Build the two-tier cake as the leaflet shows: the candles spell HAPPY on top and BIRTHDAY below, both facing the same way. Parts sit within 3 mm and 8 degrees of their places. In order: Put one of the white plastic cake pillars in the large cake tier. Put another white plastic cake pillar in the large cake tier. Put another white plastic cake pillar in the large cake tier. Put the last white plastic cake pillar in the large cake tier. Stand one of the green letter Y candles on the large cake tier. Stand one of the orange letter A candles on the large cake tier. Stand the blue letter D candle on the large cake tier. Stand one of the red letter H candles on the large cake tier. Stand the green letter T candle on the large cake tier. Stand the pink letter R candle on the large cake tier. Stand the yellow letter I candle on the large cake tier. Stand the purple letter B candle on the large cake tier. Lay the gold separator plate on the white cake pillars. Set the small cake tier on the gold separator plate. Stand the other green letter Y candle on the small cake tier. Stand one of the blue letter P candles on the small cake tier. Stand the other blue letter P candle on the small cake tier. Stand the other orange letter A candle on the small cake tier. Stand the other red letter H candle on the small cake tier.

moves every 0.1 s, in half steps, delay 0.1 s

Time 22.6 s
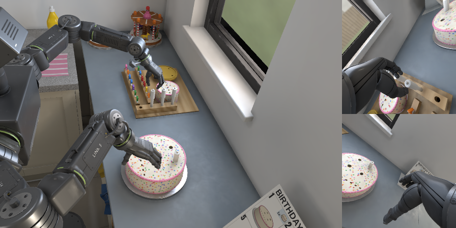C543 R498689396500600500599500516080t513490603i518589604m503590605r489590602l476588586e449643320 L506722536500600500403500523031t513483605i520439606m506439605r492466555l482467550e410668550

L499558496t500495499i500503499m500503499r500500499
L498560498t500501500i500500501m499500500r500500501
L498552498t500498500i500502500m500502500
L498536498t500497500i500504500m500504500
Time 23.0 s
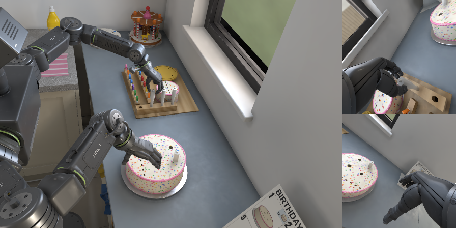C543 R498689396500600500599500516080t513490603i518589604m503590605r489590602l476588586e449643320 L506731536500600500403500524025t513479604i520441605m505442605r492466555l482467550e411671550

L498522498t500496500i500506499
Lt500496500i500505500m500505500
Lt500496500i500504500m500504500
Lt500501500i500499500m500504500
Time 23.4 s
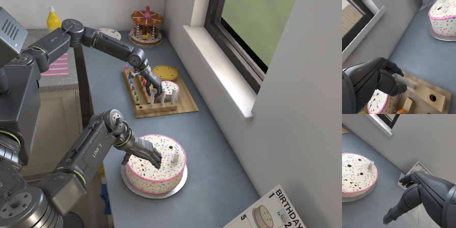C543 R498689396500600500599500516080t513490603i518589604m503590605r489590602l476588586e449643320 L506735536500600500403500524017t513476605i520446605m505446605r492466556l482467550e412672550

Lt500497499i500501499m500501499r500500499
Lt501492498i499503499m500502499r500500498l500500499
Lt501488497i499505499m500502499r500500497l501500498
Lt500492498i499503499
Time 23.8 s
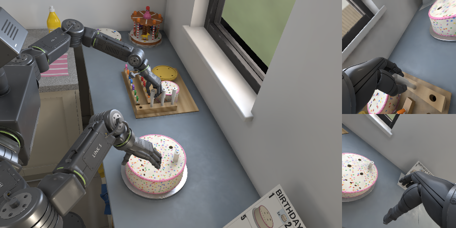C543 R498689396500600500599500516080t513490603i518589604m503590605r489590602l476588586e449643320 L506735536500600500403500524016t513475604i520447605m506447605r492466555l482467549e412672550

Lt500492498i499504499m500504499r500500498l501500498
Lr500500498l500500498
Lr500500498
Lr500500498l500500498
Li500505499m499504498r500500498
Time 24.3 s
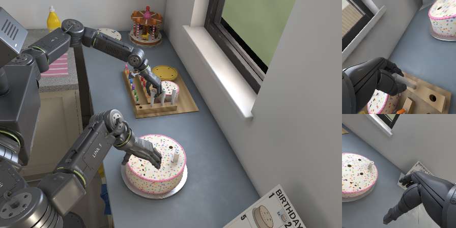C543 R498689396500600500599500516080t513490603i518589604m503590605r489590602l476588586e449643320 L506735536500600500403500524015t513475604i520447605m506447605r492466551l482467546e412672550

Lt501491498r500500498l500499498
Lr500500498
L498490498r500499498l500499498
L498474498t501490497e500488500
L498456498e500482500
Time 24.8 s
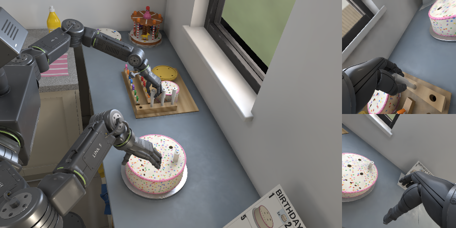C543 R498689396500600500599500516080t513490603i518589604m503590605r489590602l476588586e449643320 L506734536500600500403500524015t513474604i520447605m505447605r492466548l482466544e411672550

L497440497m500504498r500499499l500499499e498480500
L500426490i499506498m500505498e494474499
L504412479
L510412453r499499499
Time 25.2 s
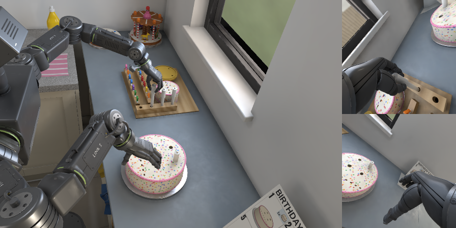C543 R498689396500600500599500516080t513490603i518589604m503590605r489590602l476588586e449643320 L506723535500600500403500524014t513474604i520448605m505447605r492465547l482465543e410668550

L522426420t501489497
L528446394
L533464376
L536472372e568466463
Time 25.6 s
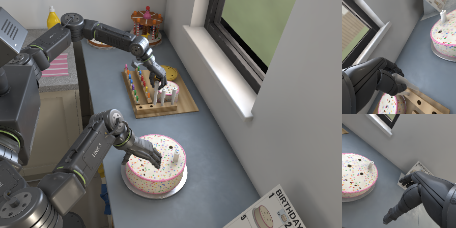C543 R498689396500600500599500515080t513490603i518589604m503590605r489590602l476588586e449643320 L510713520500600500403500524014t513474604i520448605m505447605r491464547l482465543e416663547

L535476370
L535476370
L533476368
L535476368
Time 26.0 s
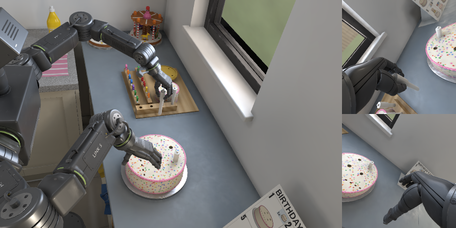C543 R498689396500600500599500516080t513490603i518589604m503590605r489590602l476588586e449643320 L517709499500600500403500524014t513474604i520448605m505447605r491464547l482465543e428658540

L535478370e579472430
L535478370500498498500e576472424
L535478370e573474419
L534482372e569480413
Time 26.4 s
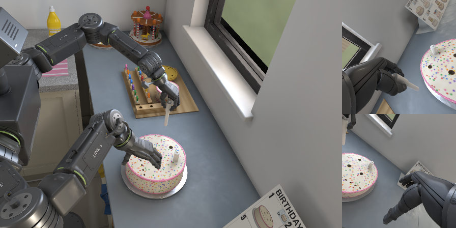C543 R498689395500600500599500515080t513490603i518589604m503590605r489590602l476588586e449643320 L523705477500600500403500523014t513474604i520448605m505447605r491464547l482465543e440653528

L531490377
L525506398
L516526431
L507534466
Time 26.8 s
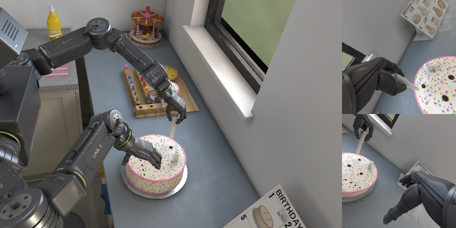C543 R498689395500600500599500516080t513490603i518589604m503590605r489590602l476588586e449643320 L528706459500600500403500523014t513474604i520448605m505447605r491464547l482465543e449652516

L501530487
hold
L496508501
hold
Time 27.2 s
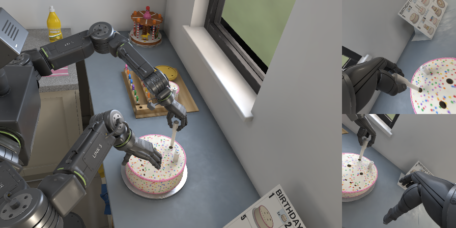C543 R498689395500600500599500516080t513490603i518589604m503590605r489590602l476588586e449643320 L528710458501600500403500523014t513474604i520448605m505447605r491464547l482465543e451654514

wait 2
L498498500
hold
L497506503498500500500
L497514505496500501500
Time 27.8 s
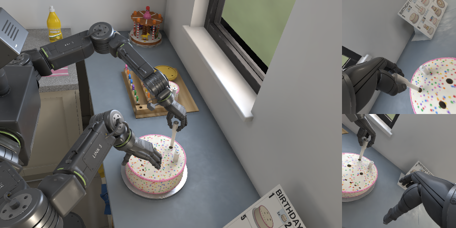C543 R498689395500600500599500516080t513490603i518589604m503590605r489590602l476588586e449643320 L528710458501600500403501523014t513474604i520448605m505447605r491464547l482465543e451654514

L497522505
L497530503496500501500
L496544501e507518496
L496558501
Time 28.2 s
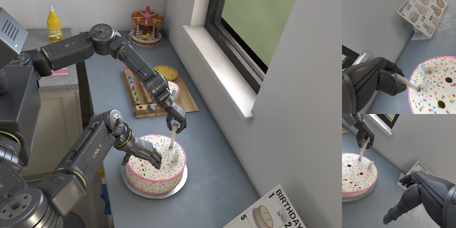C543 R498689395500600500599500516080t513490603i518589604m503590605r489590602l476588586e449643320 L528715458500600498403500523014t513474604i520448605m505447605r491464547l482465543e451657515

L498572500t500490497i498507498m500504499
L498582500
L498578500
L496566501t501492498i499505499m500503499
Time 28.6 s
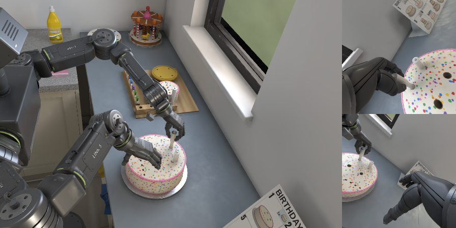C543 R498689395500600500599500516080t513490603i518589604m503590605r489590602l476588586e449643320 L528727458500600498403500523015t512475604i520448605m505447605r491464547l482465543e453663515

L496546501t500497500i500501500m500501500
L498528502t501500500i500499500m500499500
Lt500501500i500498500m500498500
Lt500501500i500498500m500497500
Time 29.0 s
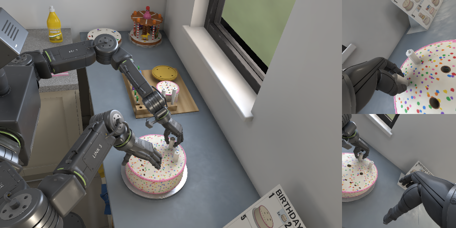C543 R498689395500600500599500516080t513490603i518589604m503590605r489590602l476588586e449643320 L528734458500600498403500523017t513477605i520447605m505446605r491464547l482465543e453666514

Lt500502500i500497500m500497500
Lt500505500i500494500m500494500r500501501l500500501
Lt500506500i500493500m500494500r500502503
Lr500501505l501502504
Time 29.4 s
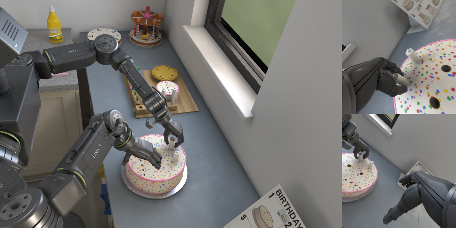C543 R498689395500600500599500516080t513490603i518589604m503590605r489590602l476588586e449643320 L528734458500600498403500523027t512481605i520441605m505441605r491465548l481465543e453666514

L496498499l501502505
Lr500500502
Lr500500502
Ll500500501
Lr500500502l500500501
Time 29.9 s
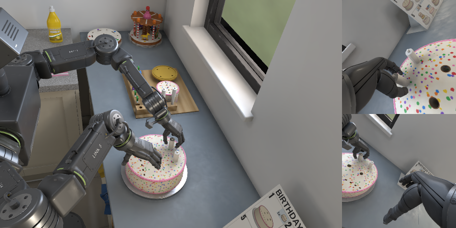C543 R498689395500600500599500516080t513490603i518589604m503590605r489590602l476588586e449643320 L528734458500600498403500523032t512483605i520438605m505439605r491466553l482467549e453666514

Ll500500501
L497498503r500500502l500500501
hold
hold
L498500502l501500501
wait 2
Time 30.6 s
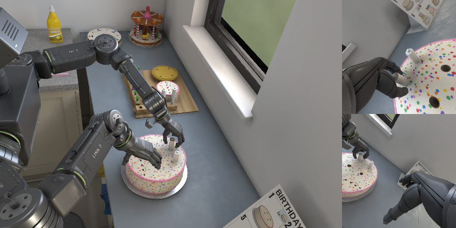C543 R498689395500600500599500516080t513490603i518589604m503590605r489590602l476588586e449643320 L528734458500600498403500523032t512483605i520438605m505439605r491466555l482467550e453666514

hold
L497478503e500484498
L498458509
L503434532
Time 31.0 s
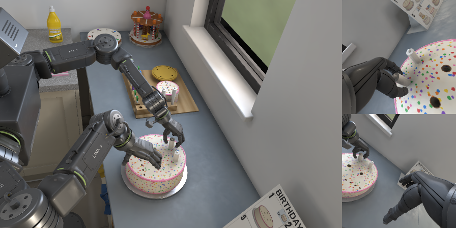C543 R498689395500600500599500516080t513490603i518589604m503590605r489590602l476588586e449643320 L528731459500600498403500523032t512483605i520438605m505439605r491466555l482467550e453664515

L507426560
L510438596502500500500
L514458624
L514478640e464506551
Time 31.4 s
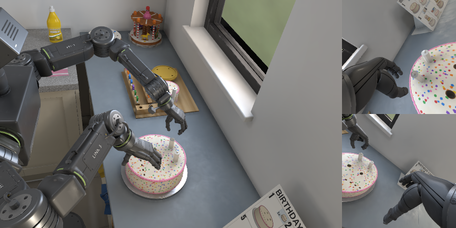C543 R498689395500600500599500516080t513490603i518589604m503590605r489590602l476588586e449643320 L530721472500600498403500523032t512483605i520438605m505439605r491466555l482467550e448661522

L513488647
L505490646
L495492646502500500500
L482492645
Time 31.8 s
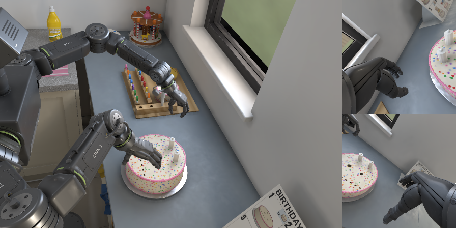C543 R498689395500600500599500516080t513490603i518589604m503590605r489590602l476588586e449643320 L532720496500600498403500523032t512483605i520438605m505438605r491466555l482467550e441664530

L472492645e451514547
L461492643e445508547
L452490639502500500500
L447492634
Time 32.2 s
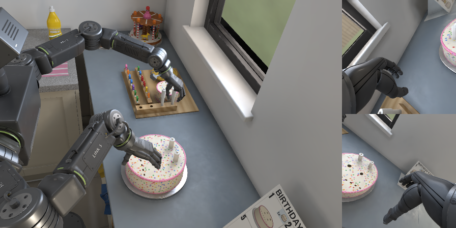C543 R498689396500600500599500516080t513490603i518589604m503590605r489590602l476588586e449643320 L527718519500600499403500523032t512483605i520438605m505438605r491466555l482467550e431666539

L447494626
L455504604502500502500
L467512575
L480516541
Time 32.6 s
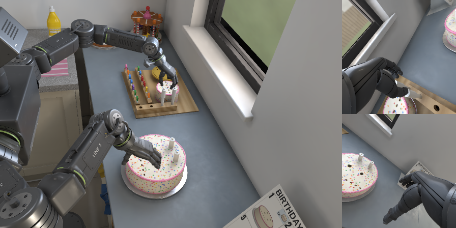C543 R498689396500600500599500516080t513490603i518589604m503590605r489590602l476588586e449643320 L520719538500600500403500523032t512483605i520438605m505439605r491466555l482467550e423668544

L490512519
hold
L498502498
hold
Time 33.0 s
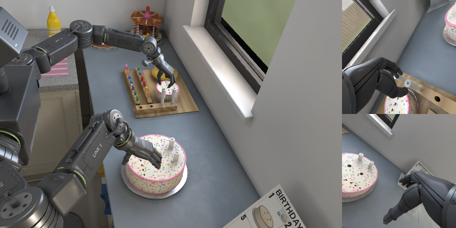C543 R498689396500600500599500516080t513490603i518589604m503590605r489590602l476588586e449643320 L519721540500600500403500523032t512483605i520438605m505438605r491466555l482467550e423669545

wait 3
L497498497
hold
L497498497
hold
hold
L499510496t500497500i500501500m500501500
L499524496500500498500t501492498i500504499m500503499r500500499l500500499
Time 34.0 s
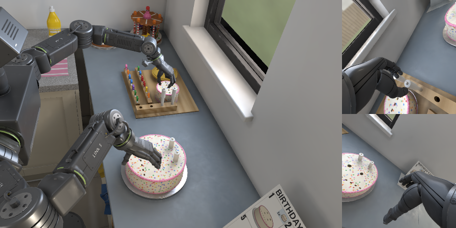C543 R498689396500600500599500516080t513490603i518589604m503590605r489590602l476588586e449643320 L519721540500600500403500523032t512483605i520438605m505439605r491466555l482467550e423670545

L499544496t500498500i500501500m500501500r500501500l500501500
L499558496t500495499i500503500m500502500l500500499
L497560497t500502501i500500501r500500501l500500501e509520496
L498552498t500497500i500502500r500499500l500499500e511516496
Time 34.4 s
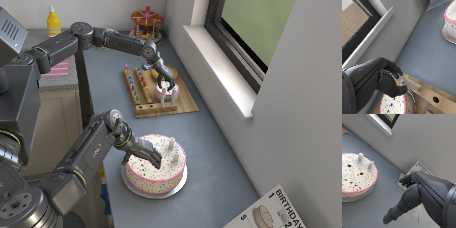C543 R498689396500600500599500516080t513490603i518589604m503590605r489590602l476588586e449643320 L519728540500600500403500523025t513478604i520441605m505440605r491467555l482467550e423673544

L498536498t500500501i500502500m500501500l500500501
L498522498t500496500i500506500m500504500
L498510498t500496500
Lt500495500i500506500m500504500r500501500
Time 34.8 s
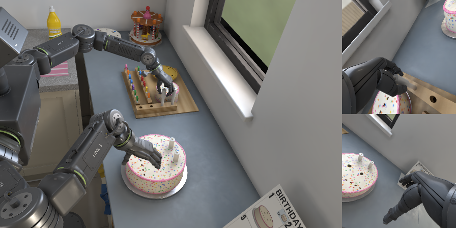C543 R498689396500600500599500516080t513490603i518589604m503590605r489590602l476588586e449643320 L519734539500600500403500523020t513477605i520445606m505443605r491466555l482467550e424674544

Lt500495500i500506500m500504500
Lt500501499i500501499m500504500
Lt500498499i500503499m501500500
Lt501492498i499504499m500501499l500500499
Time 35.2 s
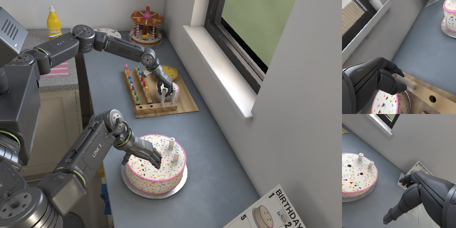C543 R498689396500600500599500516080t513490603i518589604m503590605r489590602l476588586e449643320 L519735539500600500403500523017t512476605i520448606m505447605r491467555l482467551e424674544

Lt501486497i499506499m500502499r500500498l501500498
Lt501485496i499507498m500505498
Li499508497r500500497l501500498
Ll501500498
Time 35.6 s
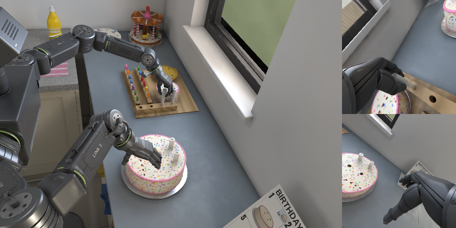C543 R498689396500600500599500516080t513490603i518589604m503590605r489590602l476588586e449643320 L519735539500600500403500523014t512473604i521448606m505446605r491467554l482467549e424674544

Lr500500498
Lm499506498r500500498l500500498
hold
Lt503488496r500500498l500500498
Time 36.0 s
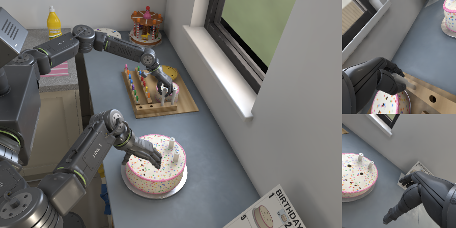C543 R498689396500600500599500516080t513490603i518589604m503590605r489590602l476588586e449643320 L519735540500600500403500523014t512474604i521448606m505446605r492467551l482467546e424674544

L498490498
L498474498r500499498l500499498
L498454498
L496438499
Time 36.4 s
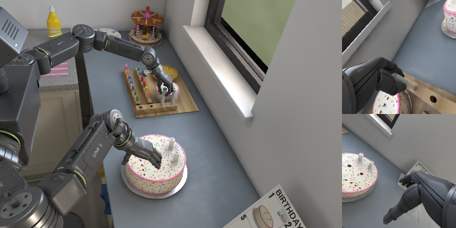C543 R498689396500600500599500516080t513490603i518589604m503590605r489590602l476588586e449643320 L519732540500600500403500523014t513474604i521448605m505447605r492466549l482466544e424673544

L496424491
L493412475r500499499l500499499
L487414448
L476430417e484458503
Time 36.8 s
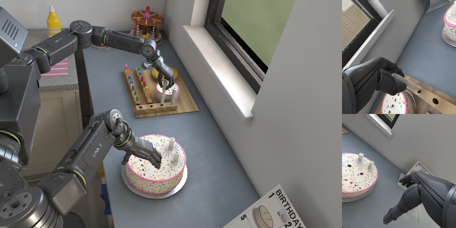C543 R498689396500600500599500516080t513490603i518589604m503590605r489590602l476588586e449643320 L518719536501600500403501523014t513474604i521448605m505447605r492465548l482465543e422668545

L470452390
L467468374t501487496r500499499
L465478368
L467482366
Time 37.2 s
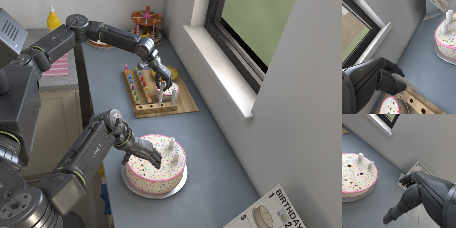C543 R498689396500600500599500516080t513490603i518589604m503590605r489590602l476588586e449643320 L514712518501600500403500523014t513474604i521448605m505447605r492464547l482465543e420663545

L470482363
L474482362e538474475
L481482363e548470467
L487482364e557470459
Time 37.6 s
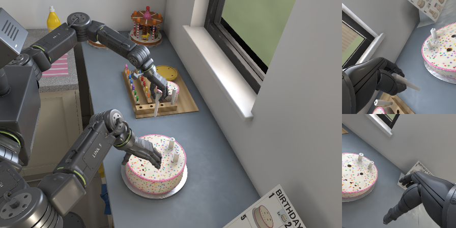C543 R498689396500600500599500516080t513490603i518589604m503590605r489590602l476588586e449643320 L510710495501600501403500523014t513474604i521448605m505447605r492464547l482465543e424659542

L495482362e565472449
L501482363e571472440
L507482363e575472429
L512482364e575474420
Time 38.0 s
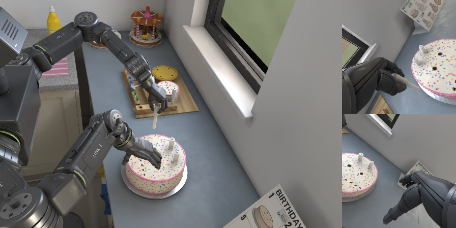C543 R498689395500600500599500515080t513490603i518589604m503590605r489590602l476588586e449643320 L510707473500600500403500523014t513474604i521448605m505447605r492464547l482465543e435654533

L516482364e575478412
L518482365e572484407
L521488369e567486402
L520496373e562494399
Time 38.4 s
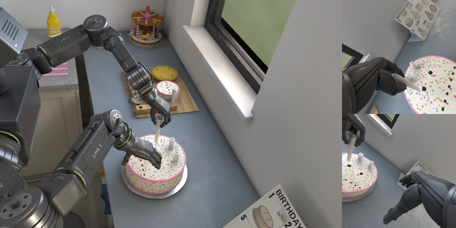C543 R498689395500600500599500515080t513490603i518589604m503590605r489590602l476588586e449643320 L513704451500600500403500523014t513474604i521448605m505447605r492464547l482465543e447651518

L516510394e549502414
L510530430
L505536464
L499530488
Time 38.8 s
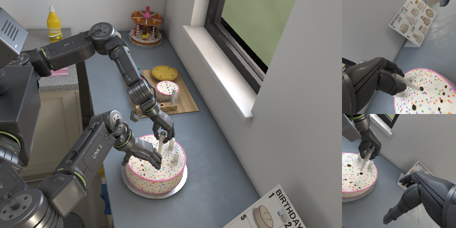C543 R498689395500600500599500516080t513490603i518589604m503590605r489590602l476588586e449643320 L516708436500600500403500523014t513474604i521448605m505447605r492464547l482465543e454652506

L498516498
hold
hold
hold
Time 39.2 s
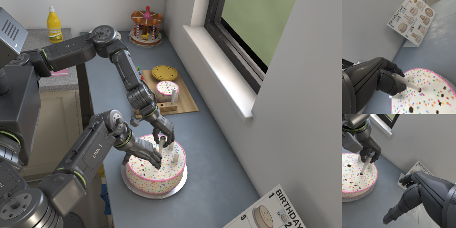C543 R498689395500600500599500516080t513490603i518589604m503590605r489590602l476588586e449643320 L516710436500600500403500523014t513474604i521448605m505447605r492464547l482465543e454653506

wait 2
L497500505
hold
L497500505
hold
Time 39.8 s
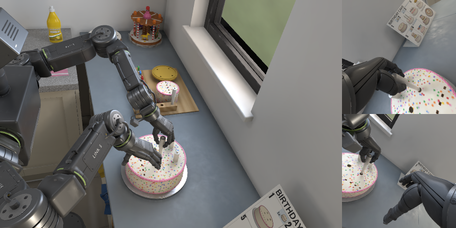C543 R498689395500600500599500516080t513490603i518589604m503590605r489590602l476588586e449643320 L516710436500600500403500523014t513474604i521448605m505447605r492464547l482465543e454653506

Lt503487497i498508498
hold
hold
L497504503499500496500
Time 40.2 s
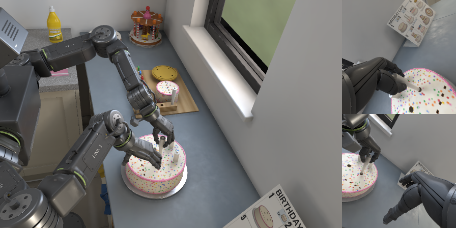C543 R498689395500600500599500516080t513490603i518589604m503590605r489590602l476588586e449643320 L516710436500600500403500523014t513474605i521448606m505447605r492464547l482465543e454653506

L495512503501500494500
L495522503
L496530501
L498544500t501487496i498509497m501505497
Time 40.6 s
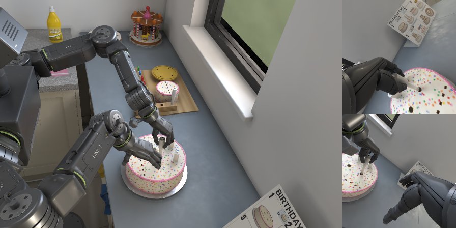C543 R498689395500600500599500516080t513490603i518589604m503590605r489590602l476588586e449643320 L516713437503600500403503523014t514474605i520448606m505447605r492464547l482465543e454654507

L498562500e511530494
L498582502e513542493
L498590502t498489497i500501500m500507498e512542491
L498580502t498496498i501500500m499502500
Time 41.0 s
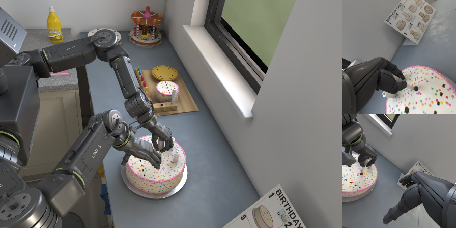C543 R498689395500600500599500515080t513490603i518589604m503590605r489590602l476588586e449643320 L516723436503600500403503523000t515465602i519455604m506450603r492464547l482465543e456660506

L494566501i500501500
L496546501t499503500i500498500m500496501r500501501l500500501
L496526501t499513502i501490501m500491502r500502505l501502503
Lt499518503i501485501m500488502l501502506
